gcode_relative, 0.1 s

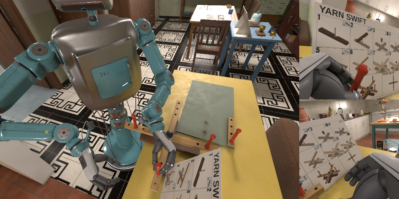R 519 -206 141, 40 66 -64, 85 -52 0, 39, tips 15 20 124, 21 74 125, 4 74 125. L 600 -75 128, 40 -74 -55, -88 -47 0, 8, tips 17 -35 124, 22 -57 125, 5 -58 125. Base. Camera 759 -207 678, -60 41 -69, 59 81 -4

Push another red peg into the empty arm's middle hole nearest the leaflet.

T1 G91 G1 X0.0 Y0.0 Z0.0 A0.0 B0.0 C0.0 S39.0
T2 G91 G1 X-0.9 Y0.7 Z2.6 A-0.6 B-0.2 C0.0 S0.0
T2 M100 (thumb) -0.4 6.2 2.1
T2 M100 (index) 0.1 -5.6 2.0
T2 M100 (middle) -0.1 -2.0 0.0
